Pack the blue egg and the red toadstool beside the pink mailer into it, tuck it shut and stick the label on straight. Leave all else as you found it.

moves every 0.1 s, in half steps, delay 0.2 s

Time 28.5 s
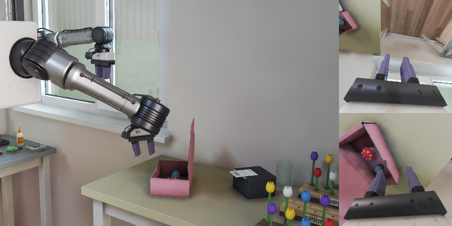C512 R481626655520598493408521533050e486570577 L433560713500600500421500562028e361524744

B519501437
B521503430
B522505425
B524506421
B524507418
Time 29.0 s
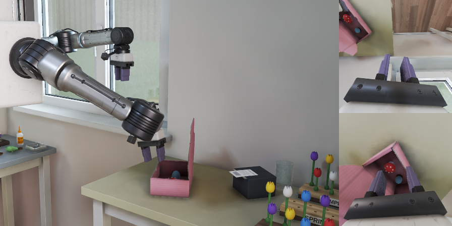C512 R491626633518598489418521553050e478570555 L458560700500600500437500578028e395524746

B524508418
B522509420
B520511424
B518511430
B517510436
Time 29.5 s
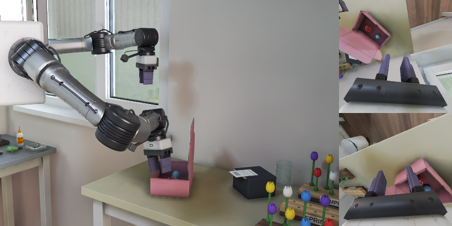C512 R495626603514598484437521574050e459570533 L482560677500600500462500593028e435524740

B514510444
B510509453
B507507464
B505504476
B503502487
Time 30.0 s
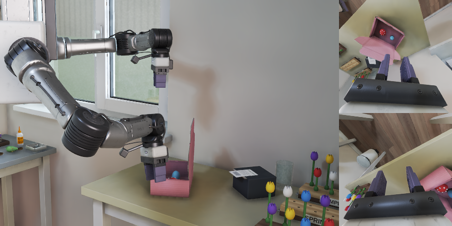C512 R490626584510598482453521586050e442570523 L493560659500600500482500598028e459524731

hold
hold
hold
hold
R509494505506492497478 L507506507498510498500
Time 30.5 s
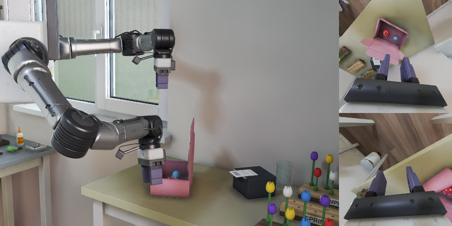C512 R489626581510598481456521587050e440570522 L494560656500600500486500599028e461524730

R520488511512484496500 L516516514497522496500
R536476521519472493500 L528528526495538495500
R549466529527462490500 L538536535493550491500
R554458536531456489500 L547542543490560489500
R557456540533454489500 L549544545490564489500
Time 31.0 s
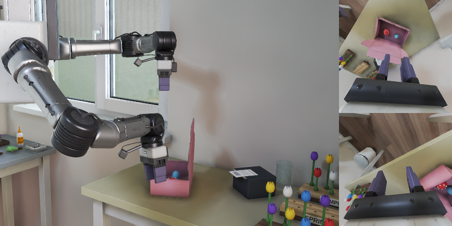C512 R494623584515599493444514582041e440567521 L499564660503600497506503600028e460528734

R555454544534452487500 L550544549490566489500
R554454546534452487500 L550544549490566489500e486524530
R550456549534452487500 L550546549490566489500
R548460551534452487500 L548546547490564487500
R543468554534452487500 L545548546490566487500
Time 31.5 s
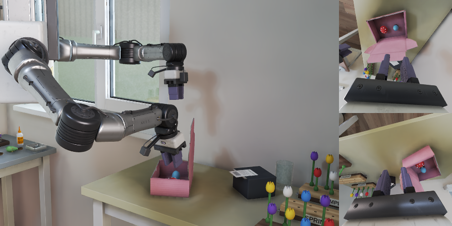C512 R509611595521593530416501554028e444566522 L512575672506599485560508580028e457536742

R536480551532454487500 L543554542490566487500
R527492542527462490500 L542558536490566489500
R517500532517474493500 L537562533492566489500
R509504517510486497500 L534566523492564487500
L527570516490560487500
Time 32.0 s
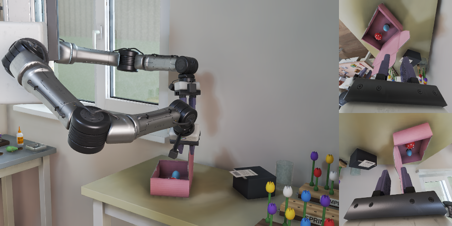C512 R519605608512578561402501518028e449570530 L524589683503596472595506531028e455546742

R498502500 L519562507493548491500e507526467
L513546504495536493500
L508524501497520496500
hold
hold
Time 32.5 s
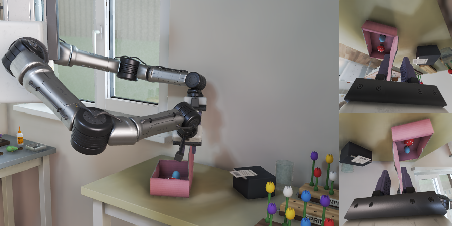C512 R519606609510576564401501514028e449570531 L529604686497594466599499488028e456553735

hold
R501508506500500500472 L500508498500500500472
R502518514 L499522494
R504530526 L498538488
R505536532 L498546484
